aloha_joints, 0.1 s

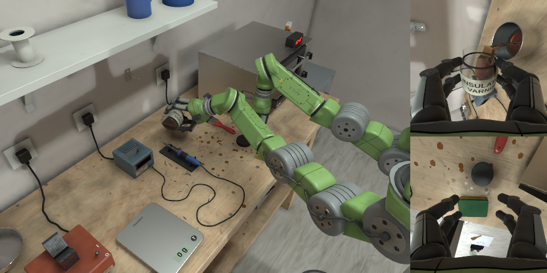R joints -4 14 83 17 117 151 -167, 580 -162 107, 0 0 -100, 31 -95 0, 69, tips 18 -42 146, 18 43 146, -18 43 147, -18 -43 146. L joints -24 48 28 22 -26 -65 76, 841 16 132, 82 26 -51, -46 -24 -86, 57, tips 18 37 146, 18 -36 146, -18 -39 147, -18 41 146. Torso joints 649. Camera 183 680 865, 46 -59 -67, -78 -62 1
[-0.420, 0.841, 0.484, 0.383, -0.462, -1.135, 1.330, 0.45, 0.018, 0.037, 0.146, 0.018, -0.036, 0.146, -0.018, -0.039, 0.147, -0.018, 0.041, 0.146, -0.071, 0.252, 1.446, 0.292, 2.046, 2.639, -2.910, 0.55, 0.018, -0.042, 0.146, 0.018, 0.043, 0.146, -0.018, 0.043, 0.147, -0.018, -0.043, 0.146, 0.649]

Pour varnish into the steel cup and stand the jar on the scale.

[-0.415, 0.812, 0.506, 0.403, -0.449, -1.122, 1.335, 0.33, 0.019, 0.032, 0.146, 0.019, -0.027, 0.145, -0.017, -0.025, 0.145, -0.017, 0.024, 0.144, -0.072, 0.251, 1.448, 0.293, 2.046, 2.639, -2.910, 0.55, 0.018, -0.043, 0.146, 0.018, 0.043, 0.146, -0.018, 0.043, 0.147, -0.018, -0.043, 0.146, 0.649]
